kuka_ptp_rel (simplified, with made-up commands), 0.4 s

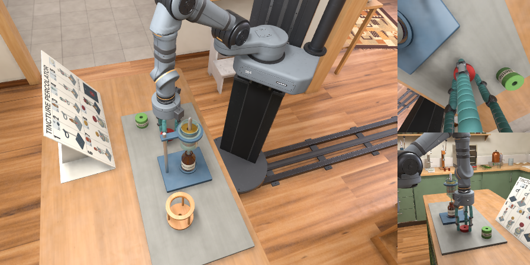R joints 49 -27 47 130 -3 4 -69, 422 -229 874, 0 0 -100, 74 -67 0, 56. Torso joints 851. Camera 978 138 1723, -57 -24 -78, -45 89 6

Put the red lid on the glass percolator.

PTP_REL {A1 -0.66, A2 -0.10, A3 -5.97, A4 1.41, A5 -0.18, A6 5.25, A7 -1.69}
GRIP(53.7)
